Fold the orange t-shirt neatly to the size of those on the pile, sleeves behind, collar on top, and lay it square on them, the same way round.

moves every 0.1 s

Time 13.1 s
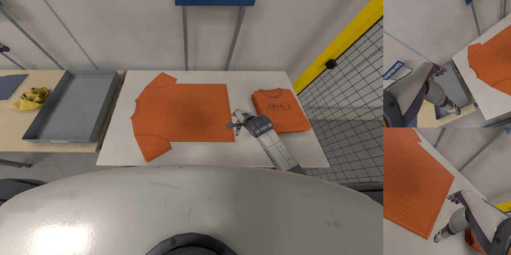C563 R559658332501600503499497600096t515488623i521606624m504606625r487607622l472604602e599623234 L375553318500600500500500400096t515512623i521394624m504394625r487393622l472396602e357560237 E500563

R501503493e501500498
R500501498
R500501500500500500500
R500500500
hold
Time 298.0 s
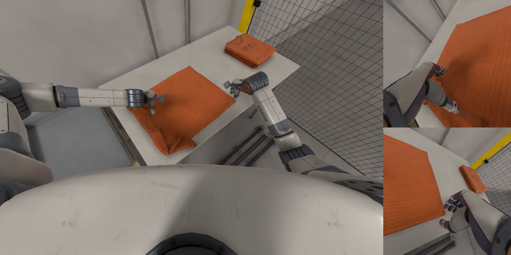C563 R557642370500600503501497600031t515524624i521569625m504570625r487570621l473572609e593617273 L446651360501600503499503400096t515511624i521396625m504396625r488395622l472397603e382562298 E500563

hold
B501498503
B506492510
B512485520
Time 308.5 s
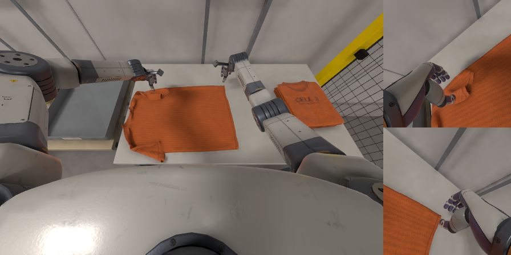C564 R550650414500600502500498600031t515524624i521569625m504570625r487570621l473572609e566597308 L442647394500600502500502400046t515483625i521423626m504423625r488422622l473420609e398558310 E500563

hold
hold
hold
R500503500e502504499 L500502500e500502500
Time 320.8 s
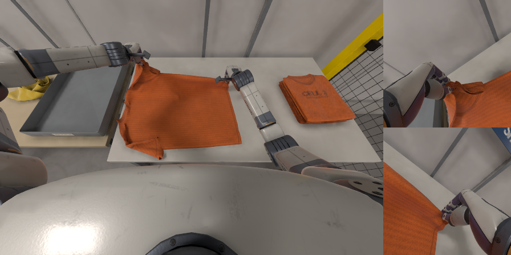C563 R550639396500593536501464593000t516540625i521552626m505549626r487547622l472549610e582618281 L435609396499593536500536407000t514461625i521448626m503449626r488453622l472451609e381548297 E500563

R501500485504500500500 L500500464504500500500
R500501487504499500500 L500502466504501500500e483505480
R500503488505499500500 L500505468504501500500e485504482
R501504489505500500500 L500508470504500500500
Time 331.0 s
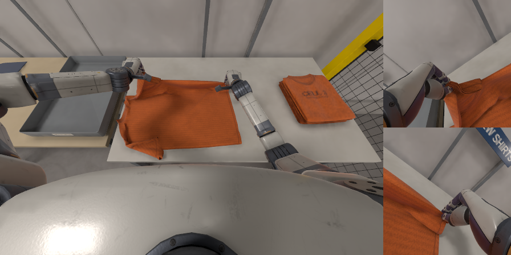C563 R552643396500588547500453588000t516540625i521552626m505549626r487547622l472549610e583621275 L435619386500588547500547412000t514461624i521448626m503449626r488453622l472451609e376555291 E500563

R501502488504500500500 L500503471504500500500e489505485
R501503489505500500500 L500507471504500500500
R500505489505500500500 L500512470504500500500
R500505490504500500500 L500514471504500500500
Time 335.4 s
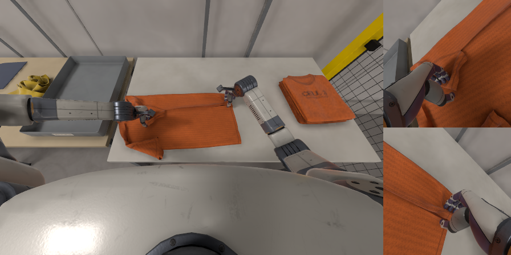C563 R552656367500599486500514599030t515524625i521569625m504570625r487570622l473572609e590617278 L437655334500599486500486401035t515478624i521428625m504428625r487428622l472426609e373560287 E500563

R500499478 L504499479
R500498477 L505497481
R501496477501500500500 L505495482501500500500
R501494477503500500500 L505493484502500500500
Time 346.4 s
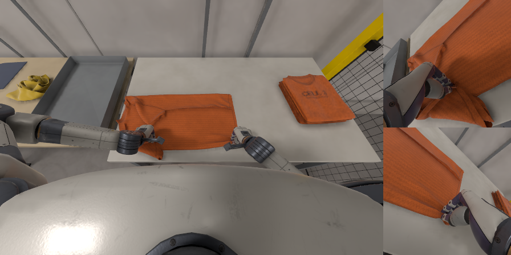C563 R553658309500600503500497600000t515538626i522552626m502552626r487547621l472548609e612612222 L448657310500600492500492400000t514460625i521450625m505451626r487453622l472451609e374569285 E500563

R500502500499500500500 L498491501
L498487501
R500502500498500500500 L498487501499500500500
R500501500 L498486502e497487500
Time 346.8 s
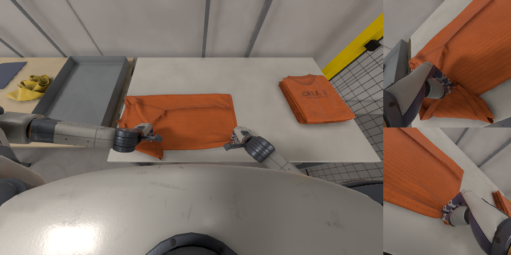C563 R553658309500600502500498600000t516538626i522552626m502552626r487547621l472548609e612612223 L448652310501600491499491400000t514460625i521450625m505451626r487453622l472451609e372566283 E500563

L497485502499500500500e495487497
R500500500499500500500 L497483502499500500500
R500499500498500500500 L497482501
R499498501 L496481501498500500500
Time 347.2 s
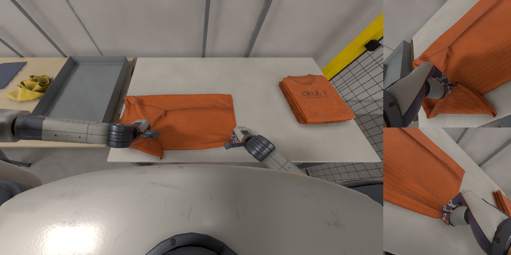C563 R553658309500600500500500600000t516539625i522552626m502549625r487547621l472548609e612612224 L446645310501599490499490401000t514460625i521450625m505451626r487453622l472451609e369562281 E500563

R500497501498500500500t504538480 L496481501
R500496501 L495479502498500500500
R500495501498500500500 L495478502498500501500
R500494501498500500500 L494476502498500500500
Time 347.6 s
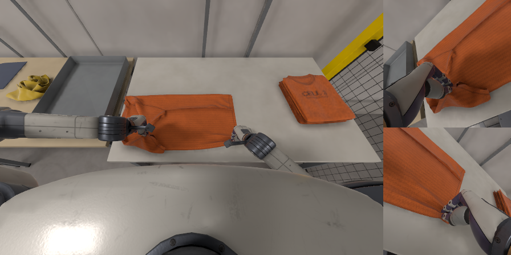C563 R553656309500600497500503600000t515540625i522552626m503548624r487547621l472548609e612613226 L444637311500599487499487401000t514460625i521450625m505451626r487453622l472451609e367557277 E500563

R500493502497500500500 L494476502497500500500e494484490
R500492503497500500500 L494476504497500500500
R500490505497500500500 L494476506496500500500
R500490508496500500500 L493477509496500500500
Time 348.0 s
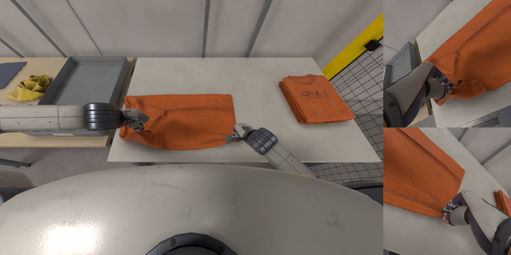C563 R553653310500600493500507600000t515540625i522552626m503548624r487547621l472548609e612613229 L442627312500599483499483401000t514460625i521450625m505451626r487453622l472451609e364551273 E500563

R500489512496500500500 L493479512496500500500
R500489518494500500500 L493482516496500500500
R500489522491500500500 L494485521495500501500
R500490525490500500500 L495488525494500500500
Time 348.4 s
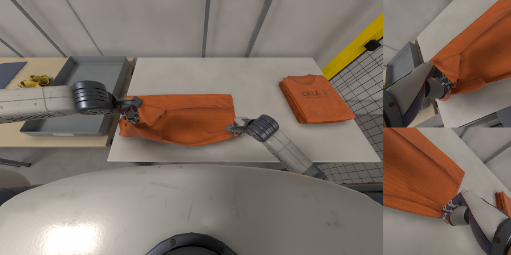C563 R553649316500599485500515599000t515540625i523552626m503548624r487547621l472548609e610615240 L439620318500597477499477403000t514460625i521450626m505451626r487453622l472451609e364547272 E500563

R499490526490500500500 L495491528494500500500
R499492526490500500500 L496494529495500500500e509492516
R499494523492500499500 L497497530495500500500e509491518
R500497520493500499500 L499501530496500500500
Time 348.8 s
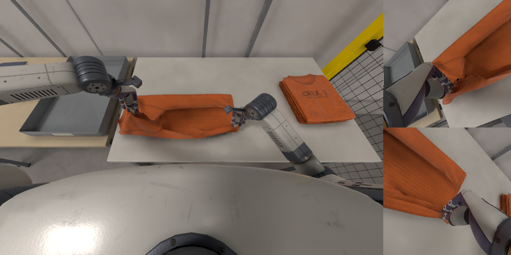C564 R553645326500596472500528596000t515541625i523552626m503548624r487547621l472548609e605617255 L438617329500595469499469405000t514460625i521450626m505451626r487453622l472451609e367544278 E500563

R500499517494500500500 L500505529496500500500
R500502514495500500500 L500509527496500500500
R499503512495500500500 L501510527496500500500
R500504509495500500500 L501512526496500500500
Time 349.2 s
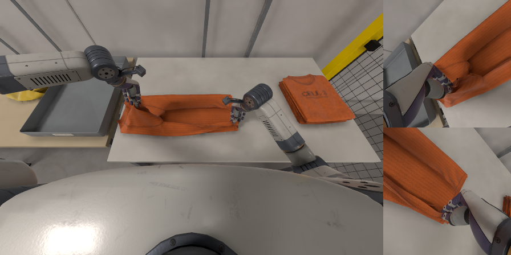C563 R553646331500593464500536593000t516541625i523552626m503548624r487547621l472548609e601617263 L438620340500593463499463407000t514460625i521450626m505451626r487453622l472451609e372544286 E500563

R500505508495500500500 L502513525496500500500
R500506507496500500500 L502515524496500500500e516501520
R499506508496500500500 L502516522497500500500e516503519
R500506507497500500500 L501516521497500500500
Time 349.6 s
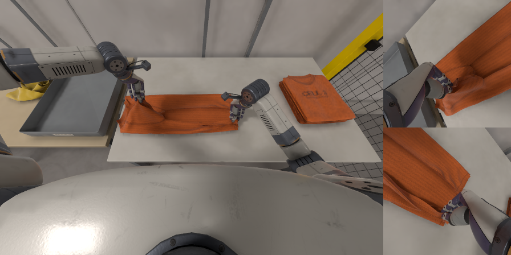C563 R553647334500591458500542591000t516541625i523552626m503548624r487547621l472548609e598617267 L438625350500591458499458409000t514460625i521450626m505451627r487453622l472451609e379545295 E500563

R500505507497500500500 L501517519497500500500
R499505507497500500500 L501518518497500500500
R499505507497500500500 L501518516498500501500
R500505506498500500500 L501518515498500500500
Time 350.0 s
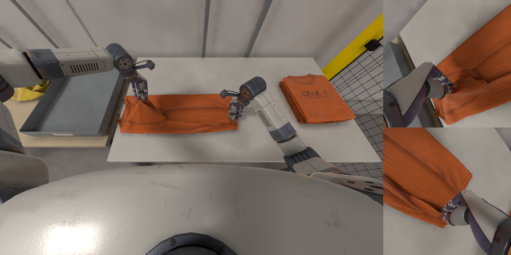C563 R553649337500589454500546589000t516541625i523552626m503548624r487547621l472548609e596617271 L439632357500589454499454411000t514460625i521450626m505451627r487453622l472451609e385549301 E500563

R500505506498500500500 L502518514498500500500
R500505505498500500500 L502518512498500500500
R499505505498500500500 L501518511
R500505504498500500500 L500518509499499500500
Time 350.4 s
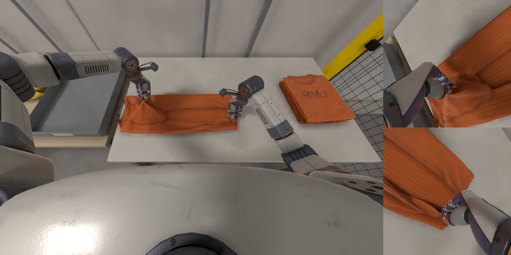C563 R552651339500587451500549587000t516541625i523552626m503548624r487547621l472548609e595617273 L439640362500587451499451413000t514460625i521450626m505451627r487453622l472451609e390554305 E500563

R500505503 L501517508498500500500
R500505503499500500500 L501516507
R500504503499500500500 L502516507499500500500e511507507
R500504503498500500500 L501514506
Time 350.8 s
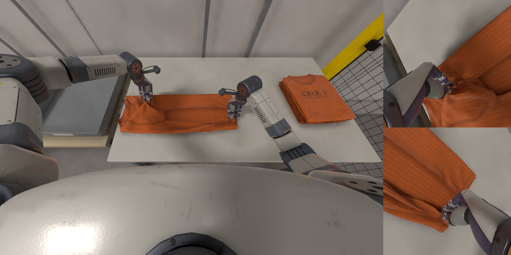C563 R552653340500586450500550586000t516541625i523552626m503548624r487547621l472548609e594617274 L440646365500586449499449414000t514460625i521450626m505451627r487453622l472451609e394558308 E500563

R500504502 L501514505499500500500
R500503502499500500500 L500513504499500500500
R499502502 L501511504499500500500
R499502501499500500500 L501507503
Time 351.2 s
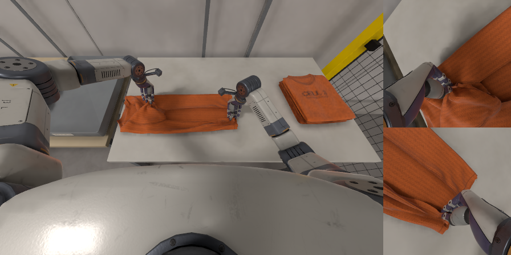C563 R552655341500585448500552585000t516541625i523552626m503548624r487547621l472548609e593616275 L440651367500585448499448415000t514460625i521450626m505451627r487453622l472451609e397561310 E500563

R500501500
hold
hold
hold
R501500502 L499499502500500501500
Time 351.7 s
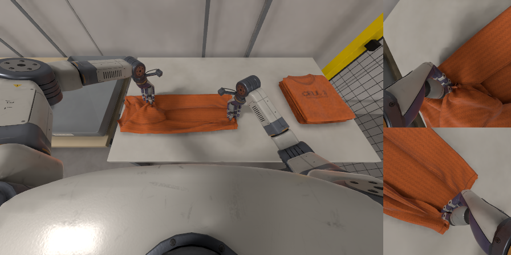C563 R552655341500585447500553585000t516541625i523552626m503548624r487547621l472548609e593616275 L440652367500585448499448415000t514460625i521450626m505451627r487453622l472451609e398562310 E500563

R501500503501501500500 L499499504
R501499504 L499499505
R501499503 L499499505
R501499504 L498499506
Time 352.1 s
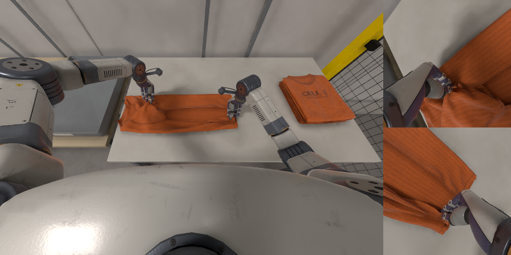C563 R553654342500586448501552586000t516541625i523552626m503548624r487547621l472548609e593616276 L440652369500585448500448415000t514460625i521450626m505451627r487453622l472451609e399562310 E500563

R500500505 L498500507
R501500506 L498501507500499500500
R501500505 L498501507
R501500505 L498502507
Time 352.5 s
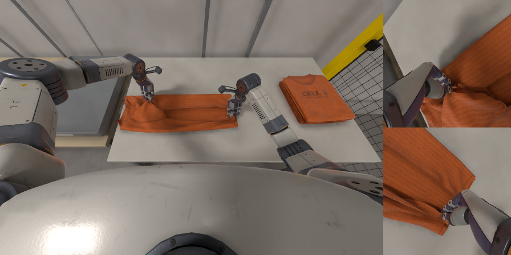C563 R553654344500585448501552585000t516541625i523552626m503548624r487547621l472548609e592616277 L439652372500585448500448415000t514460625i521450626m505451627r487453622l472451609e401563311 E500563

R501501504 L499502506
R501501504 L499503504
R501501503 L499502504
hold
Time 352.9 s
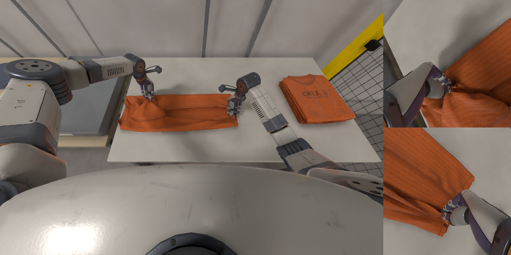C563 R553655346500585448501552585000t516541625i523552626m503548624r487547621l472548609e591615278 L439653374500585448500448415000t514460625i521450626m505451627r487453622l472451609e402564312 E500563

hold
hold
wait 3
R500500501499499500500t504536481i496477489l500501500 Lt506464481l500499500
R500499501t503525488i497486494m502499498r500505501l499505501 L500499500t504475488i499512495m500505496r500495500l499495501
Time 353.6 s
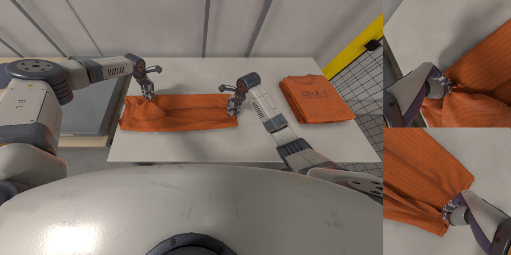C563 R553655346500585448500552585000t516541625i522552626m503548624r487547621l472549609e591615279 L439653374500585448500448415000t514460625i521450626m505451627r487453622l472451609e403564312 E500563

R500498500t500502497i498502499m501510501r500511501l499514501 L500498500t502497497i500496499m499489500r500490500l499487501
R500498500501500500500t500486500i499513500m500519502r500519501l500520500 L500497501501501500500t501513499i499486500m499485499r499481500l500481501
R500496502507500500500t500482500i500515499m501517501r500513500 L500495502506501500500t501517500i499482499m500487499r500487500
R500493503512500500500t500482501i500514499m501513500r501508499 L500493503512500500500t501518501i499483499m500488499r501491500l501492499
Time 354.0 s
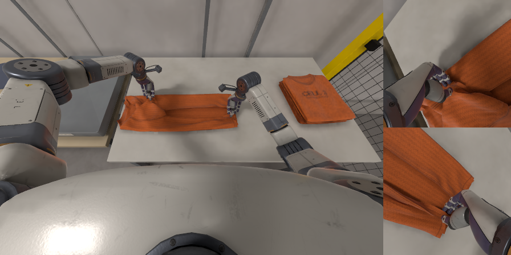C564 R553654347500587450500550587017t515532624i521563626m503564626r487563622l472567609e592615278 L439652375499587450500450413016t515468624i521438625m504437626r487437622l472434610e401563311 E500563

R500493504513500500500t500492500i500506499m501505499r501505499l501504500 L499493503513500500500t500508501i500493500m500494500r501495500l501496499e484488492
R500495506512500500500t500499500i500501500m500501500r500504500 L500494504512500500500t500501500m500497500e489490495
R499499508511500500500i500499500 L501495507511500500500l500498500
R500500509511500500500i500499500 L501497508511500500500i500501500r500499500
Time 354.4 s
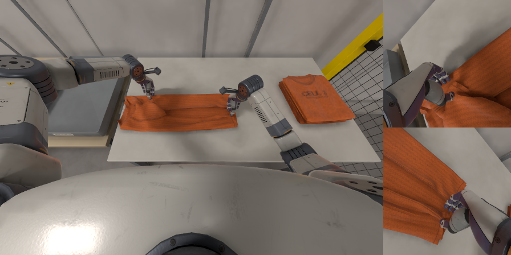C563 R553652350500594466500534594029t515525624i521569626m504569625r487568622l473571609e595616274 L439650377499594466500466406030t515475624i521431625m504431625r488432622l473430609e396559309 E500563

R500499509510500500500 L500496509510500500500i500501500
R501498508509500500500 L499496507509500500500
R501496507508500500500 L499494506507500500500
R501495506506500500500 L500493505506500500500
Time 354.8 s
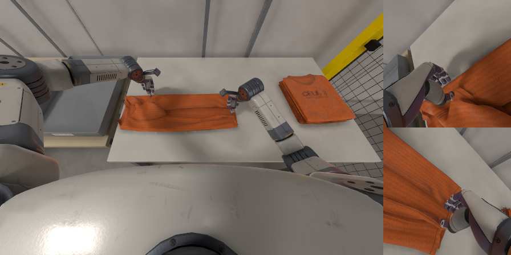C563 R553651354500598479500521598029t515525624i521569625m504569625r487568622l473571609e596617271 L438648381499598479500479402029t515475624i521432625m504431625r488431622l472429609e394558308 E500563

R501493504505500500500 L501492504505500500500
R501491502505500501500 L501491502505500499500
R502490500506500500500 L500490500506500499500
R502488499506500500500 L499489499506500500500
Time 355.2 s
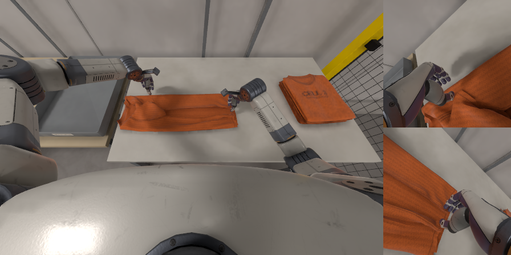C564 R554648355500599486500514599029t515525624i521569625m504569625r487568622l473571609e597617269 L439644382500599486500486401029t515475624i521432625m504431625r488431622l472429609e391557306 E500563

R502487498505500500500 L500489498505500500500
R502487497505500500500 L500489497505500500500e493491495
R502488497504500500500 L500490497504500500500e493494495
R502488497504500500500 L500490497504500500500e493495494
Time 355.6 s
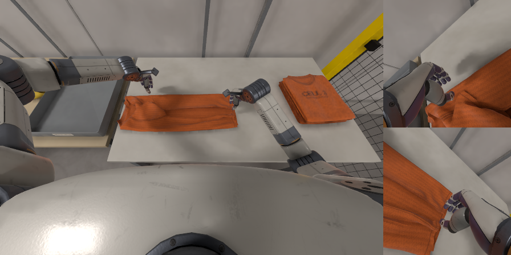C563 R555643354500600493500507600029t515525624i521569625m504569625r487568622l473571609e600616267 L439640381500600493499493400029t515475624i521432625m504431625r488431622l472429609e388554304 E500563

R502489497504500500500 L500491497504500500500
R502489497504500500500 L500491497504500500500
R501492496503500500500 L500495497503500500500
R501491498503500500500 L500494498502500500500
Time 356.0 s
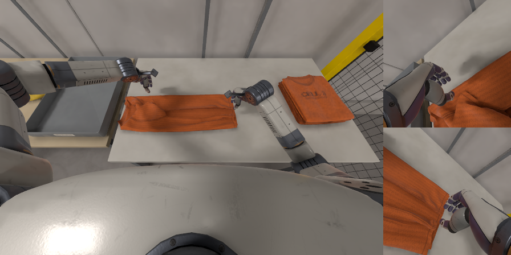C563 R556640353500600499500501600029t515525624i521569625m504569625r487568622l473571609e601616265 L439638381500600499500499400029t515475624i521432625m504431625r488431622l472429609e386555302 E500563

R501495499 L500496499501500500500
hold
hold
hold
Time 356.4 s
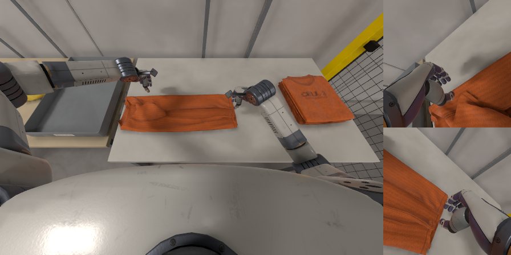C563 R556638353500600500500500600029t515525624i521569625m504569625r487568622l473571609e602616264 L439637380500600500500500400029t515475624i521432625m504431625r488431622l472429609e385555301 E500563

Re507494503
Re519482507
Re526473511
Re527469512
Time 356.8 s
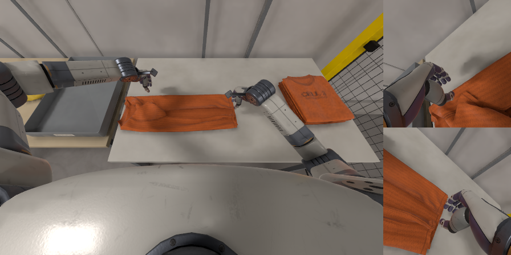C563 R556639353501600500500500600029t515525624i521569625m504569625r487568622l473571609e608610266 L439637380500600500500500400029t515475624i521432625m504431625r488431622l472429609e385555301 E500563

R500500500e525468513
Re522468513
Re518469512
Re516469512
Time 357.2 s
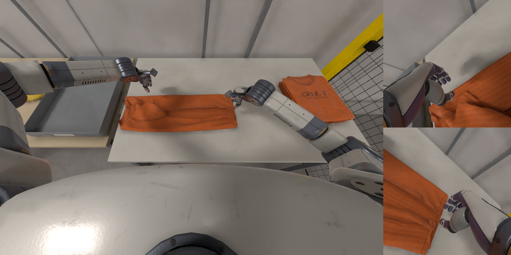C563 R556639353500600500500500600029t515525624i521569625m504569625r487568622l473571609e617598272 L439637380500600500500500400029t515475624i521432625m504431625r488431622l472429609e385555301 E500563

Re513470512
Re511471512
Re509472512
Re508472512
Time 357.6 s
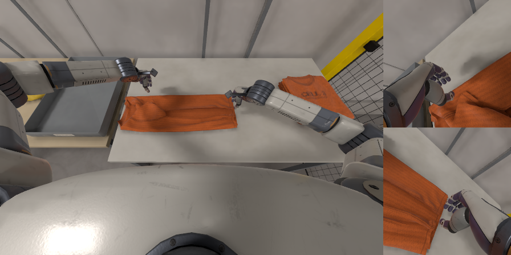C563 R556639353500600500500500600029t515525624i521569625m504569625r487568622l473571609e621586276 L439637380500600500500500400029t515475624i521432625m504431625r488431622l472429609e385555301 E500563

Re506473511
Re504474511
R500500500e503474511
Re502475511
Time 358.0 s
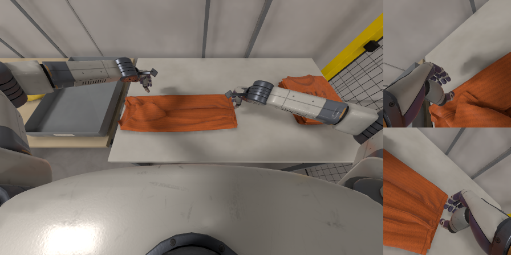C563 R556639353500600500500500600029t515525624i521569625m504569625r487568622l473571609e623575281 L439637380500600500500500400029t515475624i521432625m504431625r488431622l472429609e385555301 E500563

Rt500498500i500502500m500502500r500502500l500502500e501474511 Lt500502500i500498500m500498500r500498500l500498500
R493499499500501500500 L500500499500501500500
R485497497500502500500r500502500 L499501499500503500500l500498500
R478497495500504500500 L499501498500505500500
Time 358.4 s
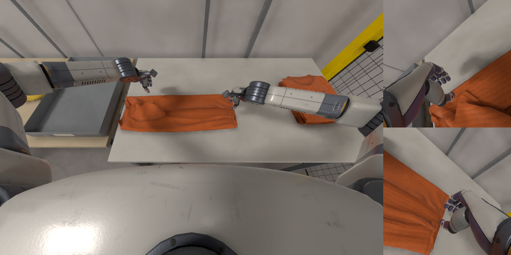C563 R552638352500600500502500600032t515523624i521571625m504570625r487570622l473573609e622569285 L438637380500600500497500400032t515477624i521430625m504429625r487430622l472428609e385555301 E500563

R475496495500505500500e486504517 L498502497500506500500
R471496495500505500500 L498502497501507500500
R468495495500506500500 L498502497501508500500
R465495494500507500500 L498502497500509500500
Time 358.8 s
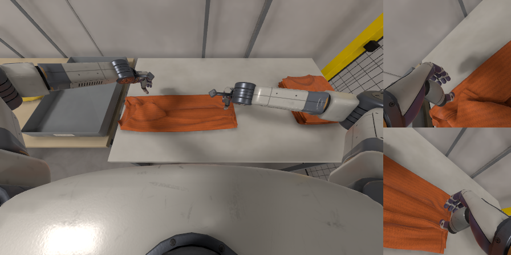C563 R540636350500600500511500599032t515523624i521571625m504571625r487571622l473573609e615572293 L438638379500600500486500401032t515477624i521430625m504429625r487429622l472427609e383555299 E500563

R464495493500507500500 L498501496500509499500
R462495492500507500500e467509525 L498502496500509499500
R460496492500508500500e463509526 L498502496500509500500
R458497492500508500500e459507526 L498502496500510500500
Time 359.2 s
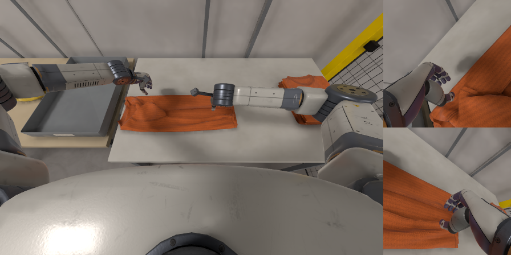C563 R525634347500600501521500598032t515523624i521571625m504571625r487571622l473573609e603576303 L437638377500600500474500404032t515477624i521430625m504429625r487429622l472427609e381554298 E500563

R457499492500508500500e455506525 L497502496501510500500
R457499492501509499500e453506523 L497502496501511499500
R456500492501509499500e450510519 L497503495500511499500
R457502492500508500500e451512514 L497502496500510500500
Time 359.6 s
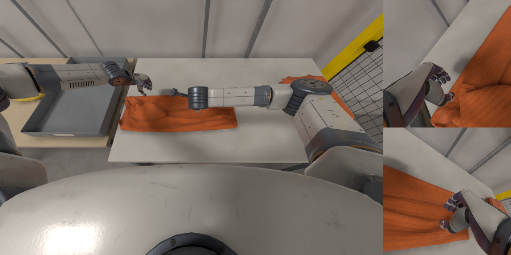C563 R507634344501600501533499594032t515523624i521571625m504571625r487571622l473573609e584579312 L436639375501600501459501409032t515477624i521430625m504429625r487429622l472427609e380553296 E500563

R457504493500508500500e451513510 L498502496500510500500
R458505493500508500500e451511507 L499502496501510500500
R459506492500508500500 L498502496501510500500
R460506492500508500500 L498502496500510500500
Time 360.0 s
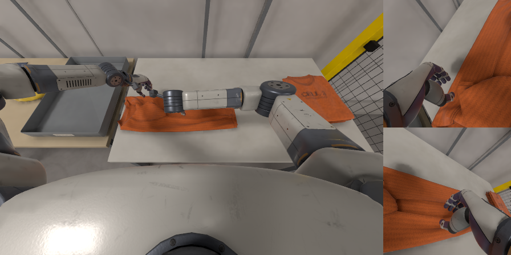C563 R490636341501600501543499590032t515523624i521571625m504571625r487571622l473573609e564584315 L435640374501600502447502415032t515477624i521430625m504429625r487429622l472427609e379552295 E500563

R462507493501508500500 L498502496500510500500
R464507494501507500500 L499502496500509499500e498503498
R467507494501506500500 L498502496500508499500e498505498
R470506495500506500500 L498502497500507500500
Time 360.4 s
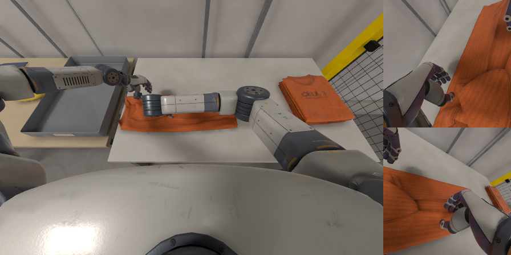C563 R476639338501600502552498585032t515523624i521571625m504571625r487571622l473573609e547588314 L435641372502600502437502423032t515477624i521430625m504429625r487429622l472427609e378552294 E500563

R472506495500506500500 L498501497501507500500
R476505495500505500500e471500493 L499501497500506500500
R479505496501504500500 L499501498500506500500
R486503498 L500501499
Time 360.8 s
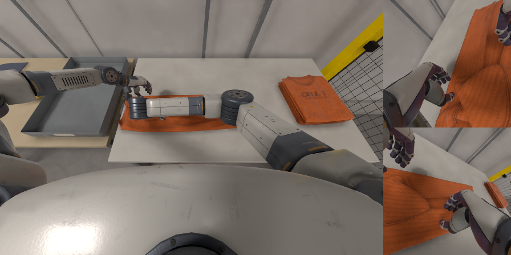C563 R466641337502600502558498582032t515523624i521571625m504571625r487571622l473573609e534589311 L434642371502600502430502428032t515477624i521430625m504429625r487429622l472427609e378555293 E500563

R494502499500501500500
hold
hold
hold
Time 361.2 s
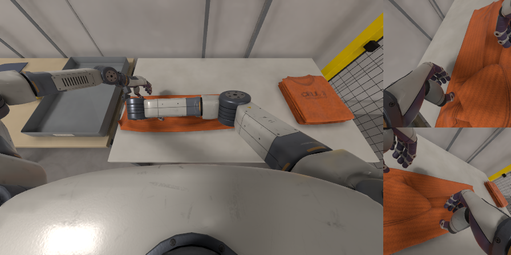C563 R465642336502600502558498581032t515523624i521571625m504571625r487571622l473573609e532589310 L434642371502600502430502428032t515477624i521430625m504429625r487429622l472427609e377556293 E500563

B500501499
B500505496
B500512491
B499520486
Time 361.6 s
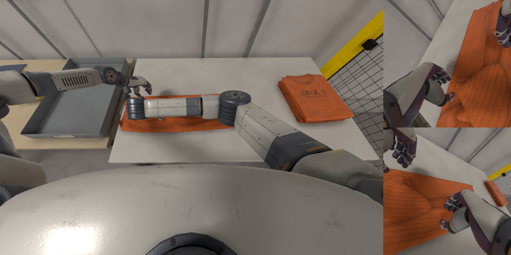C563 R465641337501600502558498581032t515523624i521571625m504571625r487571622l473573609e532589310 L434641371501600502430502428032t515477624i521430625m504429625r487429622l472427609e377556292 E500563

B499528481
B500535476
B499542471
B497548467
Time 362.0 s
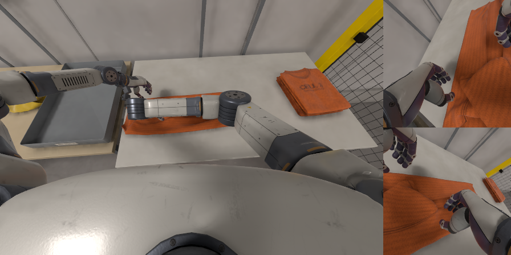C564 R465642336501600502558498581032t515523624i521571625m504571625r487571622l473573609e534589310 L434642371501600502430502428032t515477624i521430625m504429625r487429622l472427609e379556291 E500563

B495553463
B493558460
B492562457
B490566454
